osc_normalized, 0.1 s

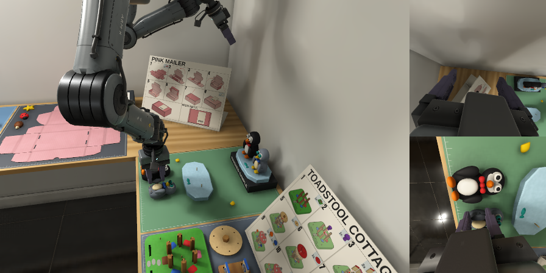R 68 -227 829, 0 -1 -100, 98 22 0, 34. L 410 252 1180, 56 0 -83, 0 -100 0, 94. Base. Camera 107 -920 1514, 15 79 -59, 99 -15 5

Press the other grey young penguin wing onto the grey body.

[-0.002, 0.000, -0.009, 0.000, 0.000, 0.000, 0.97, 0.000, 0.000, 0.000, 0.000, 0.000, 0.000, -1.00, 0.000, 0.000, 0.000]
